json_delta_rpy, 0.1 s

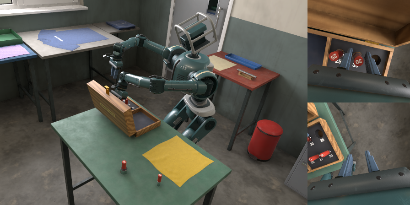R 503 -245 161, 17 4 -98, 26 -97 0, 34. L 543 -6 60, 34 15 -93, 40 -92 0, 34. Base. Camera 842 1371 988, -33 -78 -53, -94 33 10

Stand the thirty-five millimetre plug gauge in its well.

{"left": {"position": {"x": -0.4, "y": -0.4, "z": 3.5}}}
